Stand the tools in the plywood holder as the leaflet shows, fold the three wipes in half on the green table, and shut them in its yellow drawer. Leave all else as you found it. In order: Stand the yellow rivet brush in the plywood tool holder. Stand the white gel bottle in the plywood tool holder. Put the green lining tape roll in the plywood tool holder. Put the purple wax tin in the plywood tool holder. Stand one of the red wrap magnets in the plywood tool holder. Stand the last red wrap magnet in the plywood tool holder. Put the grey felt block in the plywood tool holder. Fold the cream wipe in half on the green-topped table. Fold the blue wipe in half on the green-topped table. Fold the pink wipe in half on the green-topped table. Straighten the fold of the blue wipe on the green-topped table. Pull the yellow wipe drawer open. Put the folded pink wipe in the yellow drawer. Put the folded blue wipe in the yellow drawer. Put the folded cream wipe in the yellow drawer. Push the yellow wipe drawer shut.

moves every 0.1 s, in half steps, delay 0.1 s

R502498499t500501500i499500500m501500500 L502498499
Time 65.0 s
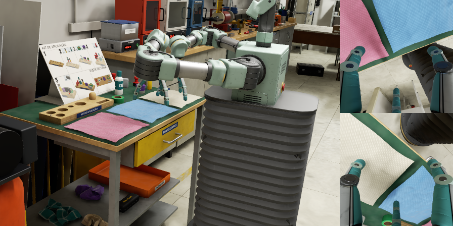C518 R514627730500600500463500407142t500418647i571541647m429541647e557561786 L491614661500600500537500593142t500582647i571459647m429459647e487566592

R500494504t500509500i492496500m508496500
R498490513t500512500i490494500m510494500
R492482526t500511500i491494500m509494500
R487474538t500508499i491495499m509495499
R482466549t500506500i491495500m509495500
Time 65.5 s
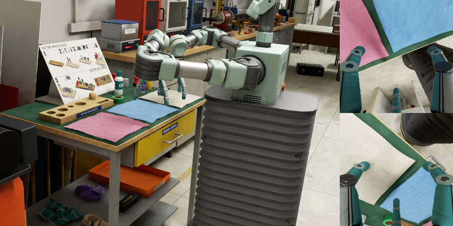C518 R513626732500600500463500407125t500430647i561535647m439535647e558561786 L491614661500600500537500593142t500582647i571459647m429459647e487566591

R478458561t500505500i491495500m509495500
R472454572t500506500i490494500m510494500
R468450581t500507500i490494500m510494500
R465452587t500508500i490494500m510494500
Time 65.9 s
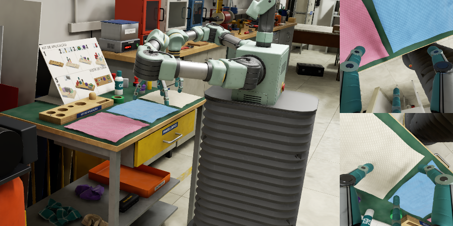C518 R509619743500600500463500407100t500438647i549528647m451528647e563555789 L491614661500600500537500593142t500582647i571459647m429459647e487566591

R464454590t500508500i490494500m510494500
R462458591t500508500i491495500m509495500
R462462594t500508500i496498500m504498500
R460466595t500508500i496498500m504498500
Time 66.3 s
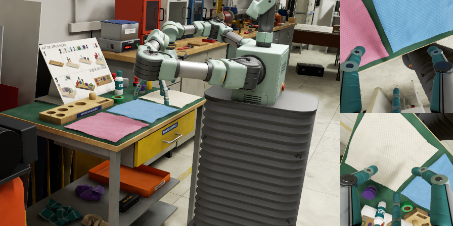C518 R503613756500600500463500407079t500447647i539522647m461522647e565552790 L491614661500600500537500593142t500582647i571459647m429459647e487566591

R460470595t500507500i499499500m501499500
R458474596t500507499i488493497m512493497
R457478594t500503500i499499500m501499500
R458482591t500506499i493496498m507496498
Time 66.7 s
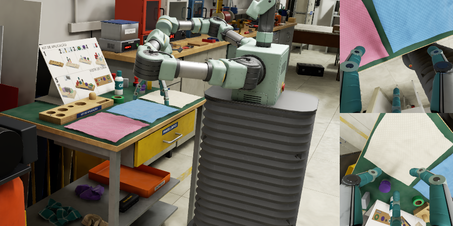C518 R495608774500600499463500407061t500457646i532518646m468518646e564549788 L491614661500600500537500593142t500582647i571459647m429459647e487566591

R460486587t500502500i504503501m496503501
R465490580
R470492568
R475494553
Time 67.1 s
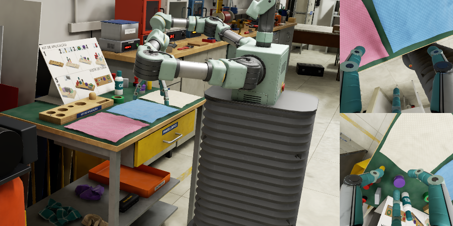C518 R489606787500600499463500407061t500460646i533519646m467519646e559550785 L491614661500600500537500593142t500582647i571459647m429459647e487566591

R482494541i501500500m499500500
R490496527
hold
hold
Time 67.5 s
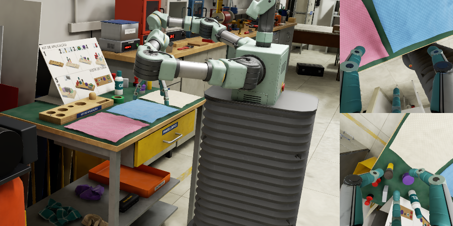C518 R484606796500600500463500407064t500459646i535520646m465520647e553551780 L491614661500600500537500593142t500582647i571459647m429459647e487566591

R502496499
hold
hold
hold
